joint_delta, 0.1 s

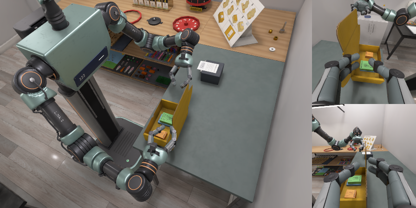R joints 34 13 73 99 -101 16, 557 -103 1082, -10 99 -9, 99 10 1, 19, tips 0 -19 146, 12 18 147, -12 17 147. L joints 14 30 110 89 -89 37, 482 158 1046, 14 -86 -49, -99 -16 1, 20, tips 0 19 146, 12 -18 147, -12 -18 147. Torso joints 732. Base. Camera 768 -406 1764, -37 46 -81, 87 49 -11

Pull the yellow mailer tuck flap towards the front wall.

R480514531515510512499t500500500i500500500m500500500 L506527438612535425501t500500500i500500501m500500501 B500500500
